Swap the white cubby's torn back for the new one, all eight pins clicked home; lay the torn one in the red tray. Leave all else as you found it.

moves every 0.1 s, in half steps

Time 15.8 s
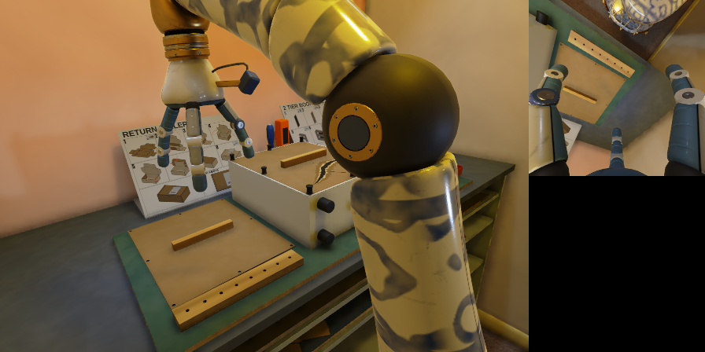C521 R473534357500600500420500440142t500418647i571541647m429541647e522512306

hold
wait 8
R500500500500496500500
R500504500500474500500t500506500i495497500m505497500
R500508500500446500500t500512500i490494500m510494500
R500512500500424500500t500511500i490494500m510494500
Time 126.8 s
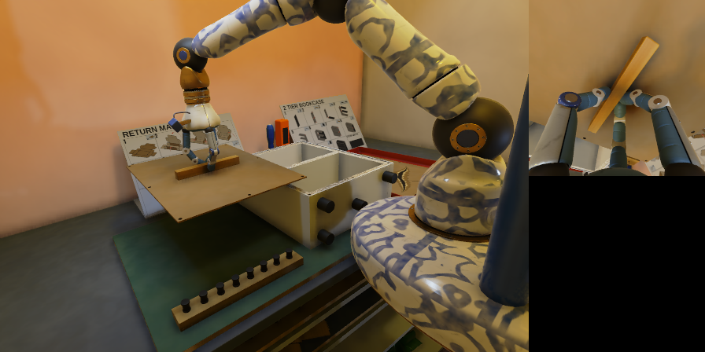C521 R463556424500600499441501581011t500482646i507509642m494509642e538471405

R613500567
R613502567
R616500568499500498500
R616500568
R616500571i488486489m511485489
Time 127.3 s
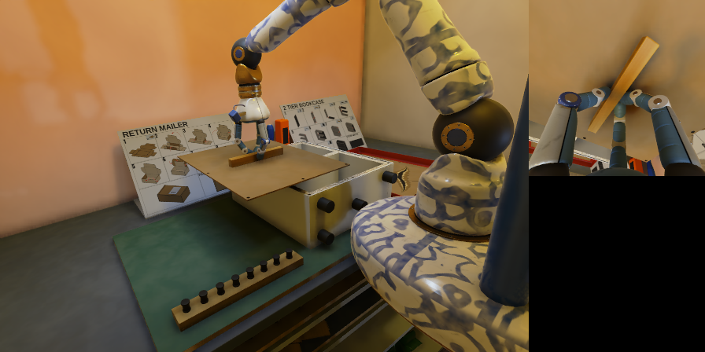C521 R493556442500600498442502581011t500482646i507509642m494509642e557461406

R611500569497502497500
R606500563
R597502557
R578510547
R556520534
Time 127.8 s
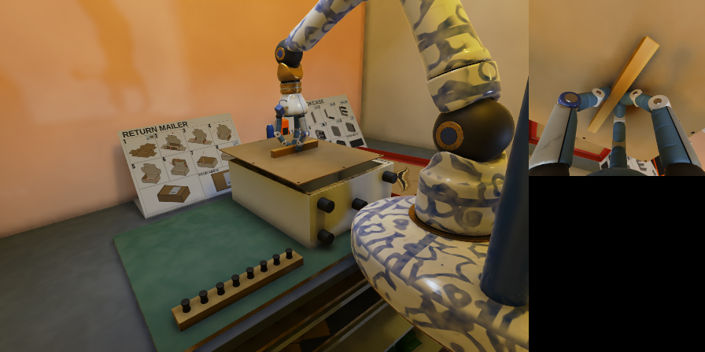C521 R519558458501600497442503582010t500482646i507509642m494509642e568458407

R530522517
R512516505
R503508500
R500504500t500522488i489485490m511484490
hold
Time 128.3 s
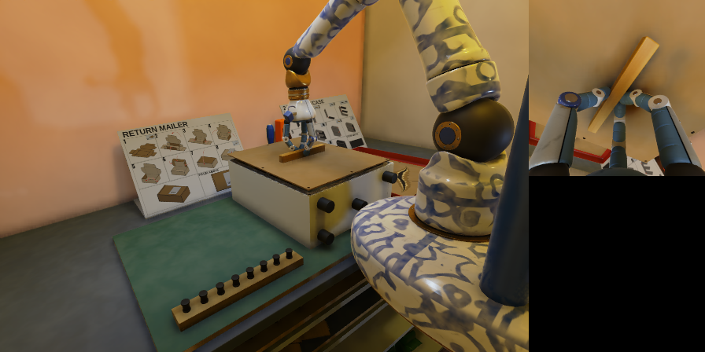C521 R523562460502600497442504582010t500481646i507509642m494509642e569459409

hold
hold
R502504499500502500500e504502507
R502510499499504498500
R502512499
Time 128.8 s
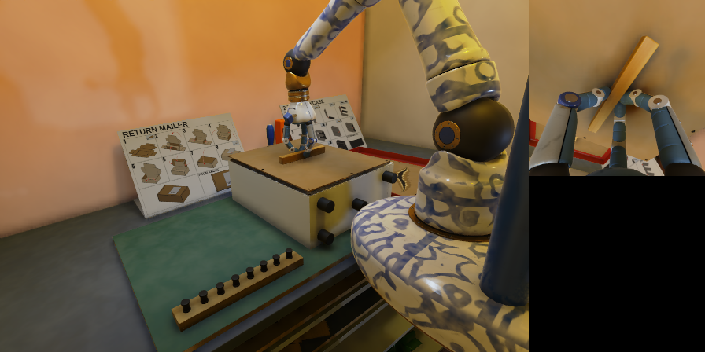C521 R523564460502600496444504583010t500481646i507509642m495509642e569459410

R500510497
R500506497
R500502500m510484490
R503502500
R506502501
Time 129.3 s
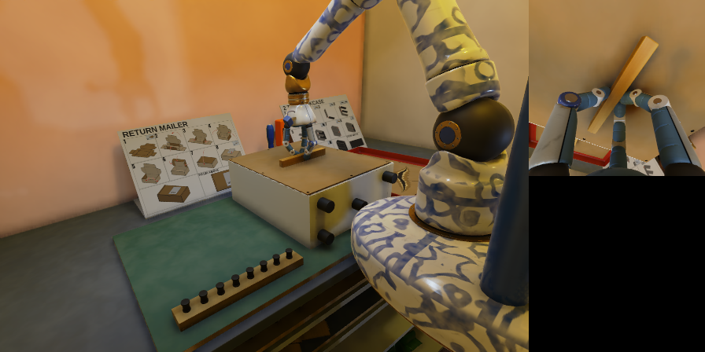C521 R523565460502600496444504583010t500481646i507509642m495509642e569460411

R507502499
R509504498
hold
R503502500500500497500
R500502500
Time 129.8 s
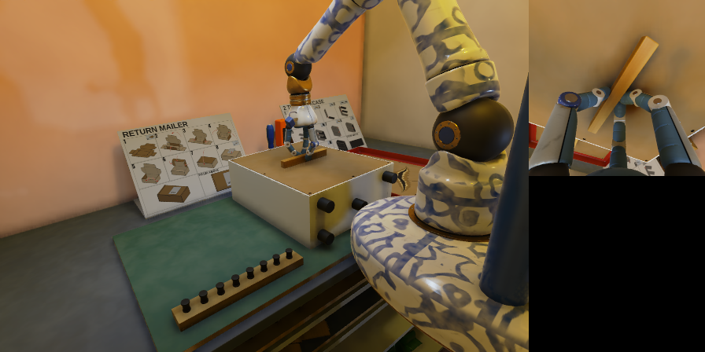C521 R524566460503600496444505583010t500482646i507509642m495509642e569460411

R497504500i489485490m509483490
R497504500499500498500
hold
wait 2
Rt500512495i494493496m506493496
R497502500t500499500i499500500m501500500
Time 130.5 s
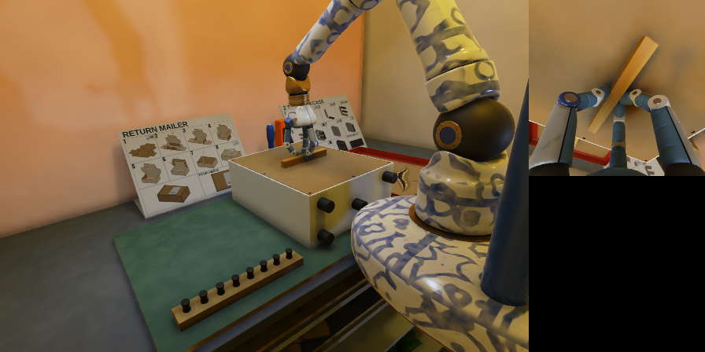C521 R524566460504600496444506583010t500481646i507508642m494508642e568460411

R497500500i501500500m499500500
R497496500t500499500i501501500m499501500
R498490501t500499500i502501500m498501500
R497480500t500498500i503501500m498501500
R496464495t500497499i503501500m497501500
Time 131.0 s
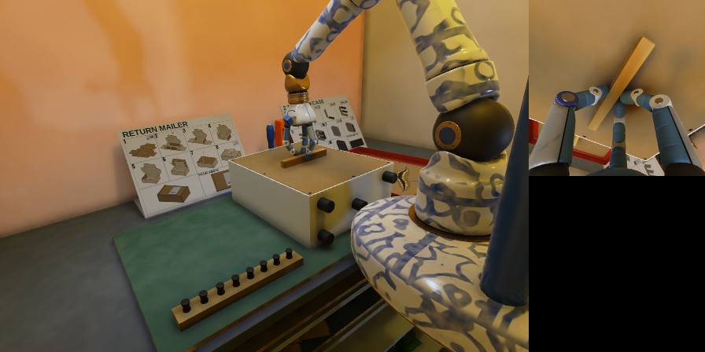C521 R523564460504600496444506583016t500477647i509510642m492510643e568460411

R491452486
R478458461501500502500t500500499i506502502m493502502
R461472434t500501500i508502503m492502503
R443486407501498502500i508502503m491502503
R435496393500494500500t500500501i506501502
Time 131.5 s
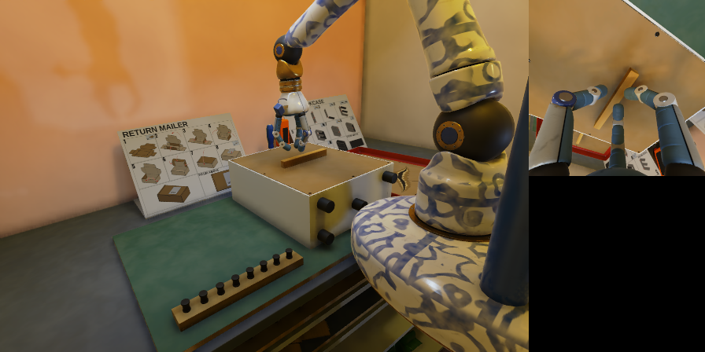C521 R516555447503600497444504582027t500476646i517512645m483512645e568455401

R434500389500490500500m496500501
R434500389498488501500i502500501
R431498388500484503500m498500501
R431500386500482503500i501500501
R431504386498480501500i501500500
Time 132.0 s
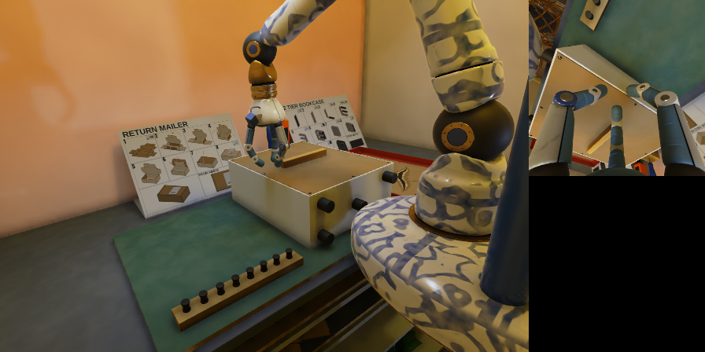C521 R498555417503600499434503575032t500476647i521512647m479512647e563454393

R434508389498482501500
R433516391500482503500
R433526391500482503500
R435538393500480503500
R437546396500482503500e430534501
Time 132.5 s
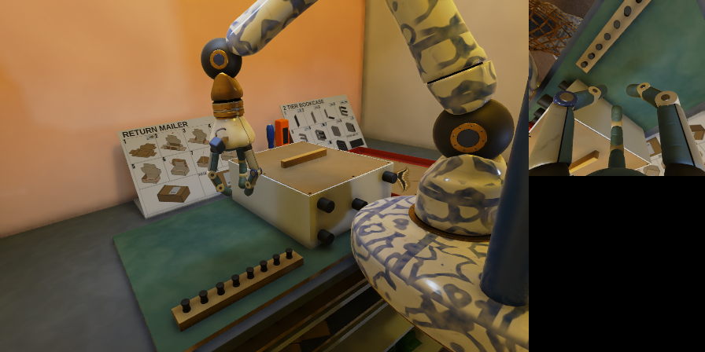C521 R481561388502600499422502562033t500476647i521512646m479512647e550458391

R437550396500482503500
R437552396500482503500
R439552398500480503500
R438554400500482503500
R444560411500484503500
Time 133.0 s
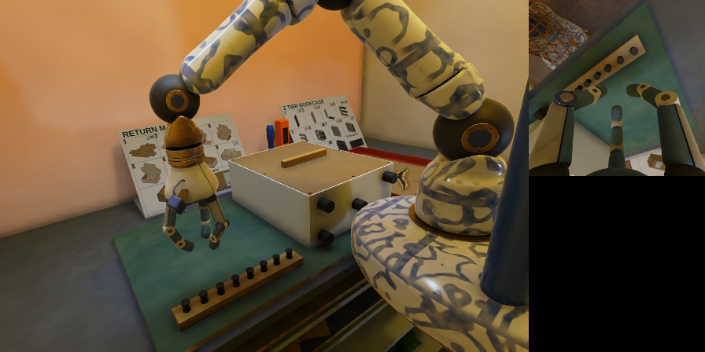C521 R465575361502600500413502549033t500476647i521512646m479512647e530471386

R454564426500486503500
R471562456
R486558480500496503500
R495544494
R498526501
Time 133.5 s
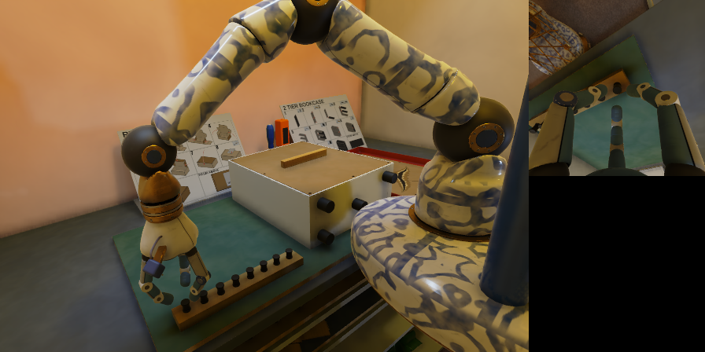C521 R458590349501600500409501542033t500476647i521512646m479512647e518482379

R501512502
R500504500
R500502500
hold
hold
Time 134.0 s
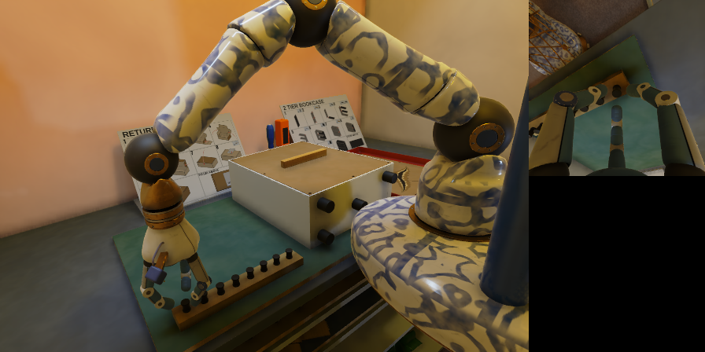C521 R458592349500600500409500542033t500476647i521512646m479512647e518483379

hold
R500510503t500506500i496498500m505497500
R500522503
R498524501t500506500i496498500m505497500
R500518500t500506500i496498500m505497500
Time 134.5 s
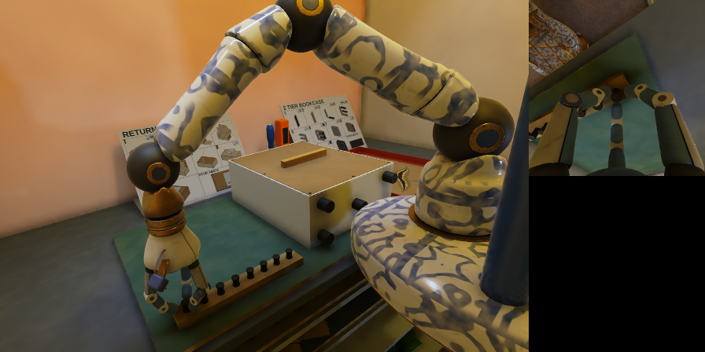C521 R458595350500600500409501542023t500481647i518510646m483510647e516485379

R500510500t500506500i496498500m505497500
R501506502t500506500i496498500m505497500
Rt500505500i496498500m505497500
Rt500501499i496497500m504498499
Rt500500499i496497500m501499499
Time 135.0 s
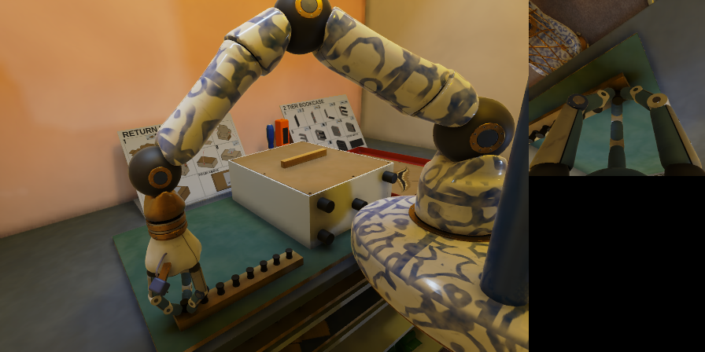C521 R458597350500600500409500543011t500487647i513507647m489507647e516485379

Rt500502499i498498500m502499499
Rt500510496i491495495m511493494
R500498500t500518491i483491488m520488487
R500496500i483491488
R500492500t500514493i485492490m517489489
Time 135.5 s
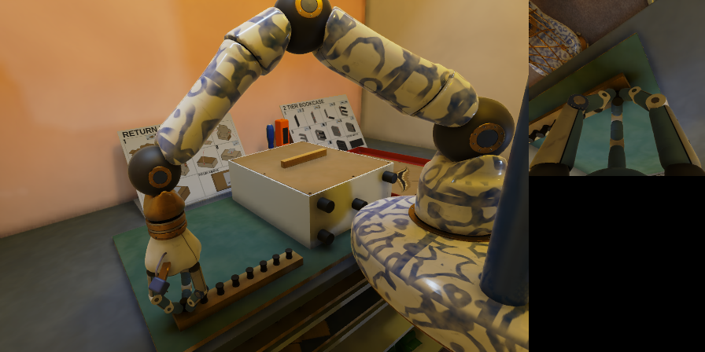C521 R458596350500600500409500543007t500490646i511506646m490506647e516485379

R500484500i486492491m517490489
R500476500t500513493
R500464500m516490490
R502452506i486492492
R513432528
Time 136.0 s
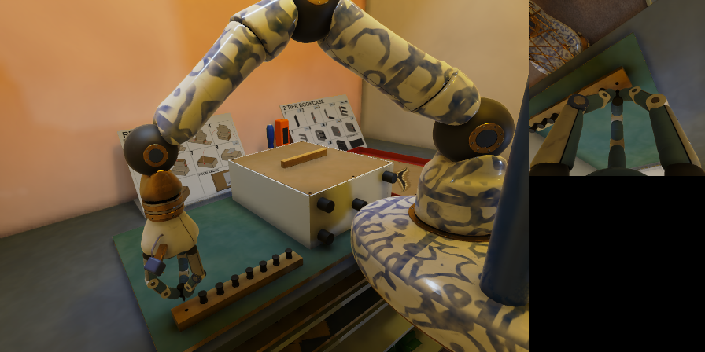C521 R458587351500600500409500542007t500490646i511507646m490506647e519481380

R525422555
R536426584e561448548
R544440604t500514492i484490489m518488488
R549446615t500516491i482489488m520487486
R551444618t500517491i481489487m521486485
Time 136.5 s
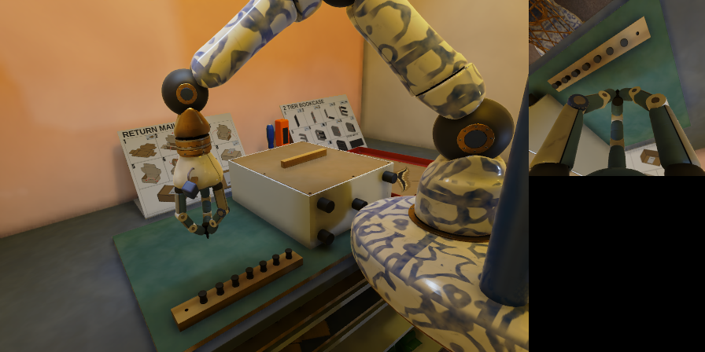C521 R467571372499600500409500542006t500490646i511506646m490506646e535468391

R550444617
R550446617
R550452620
R553460620t500516491m520486486
R554468624
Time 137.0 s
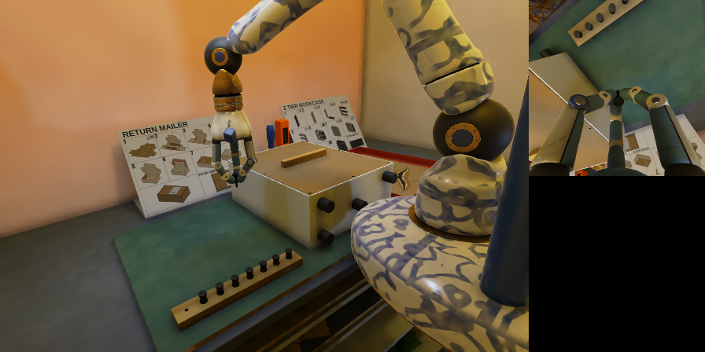C521 R481557406500600500409500542006t500491646i511507646m490504646e553459397

R554478624t500514492i482490488m520490487
R549490618m520491487
R544500606i483490489m520491488e522506536
R539510587t500511494i485491491m517492490
R528516565t500509495i488493493m514494492
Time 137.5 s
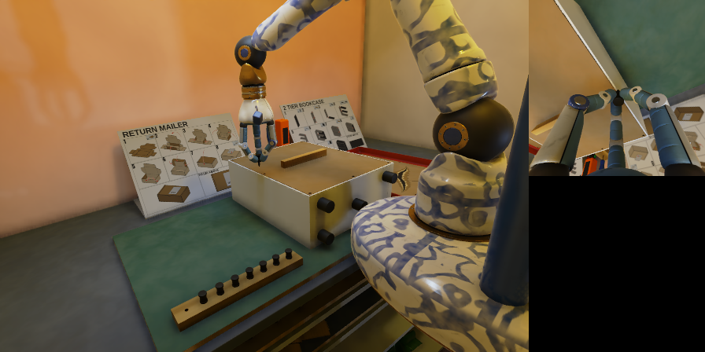C521 R493557434500600500409500542006t500491646i511507646m490505647e561459405

R515520534
R506520513
R503512503i486493492m515494492
R500504500
R500502500
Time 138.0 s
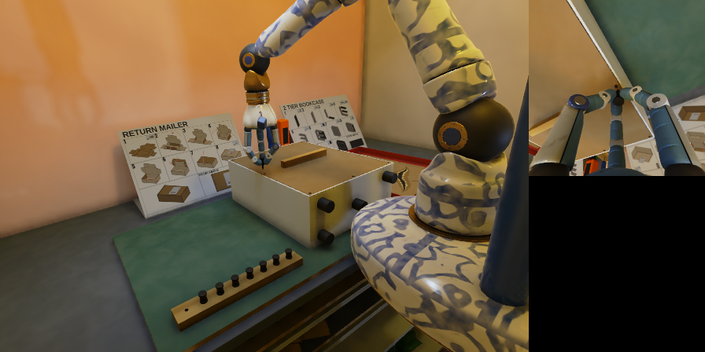C521 R494560437500600500409500542007t500490646i512507646m490505647e561461408

hold
hold
hold
R503506500
R506514501
R504518502
